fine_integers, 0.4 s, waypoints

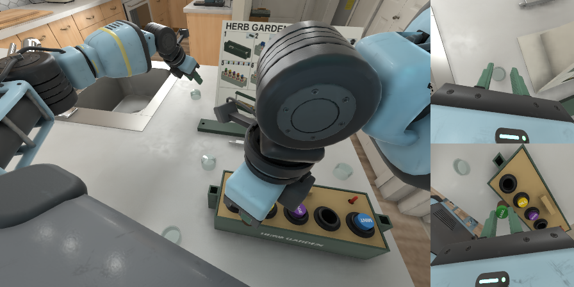R 309 33 1064, -1 2 -100, 97 -25 -1, 24. L 734 391 995, 57 -14 -81, -24 -97 0, 38. Base. Head 26 47. Camera 172 35 1342, 61 30 -73, 43 -90 0
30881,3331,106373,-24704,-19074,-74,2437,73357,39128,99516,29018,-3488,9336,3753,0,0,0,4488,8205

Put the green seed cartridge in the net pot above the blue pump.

34254,6724,106115,-24822,-18984,-143,0,73353,39124,99545,29014,-3492,9335,3753,-20,2,0,4461,8185
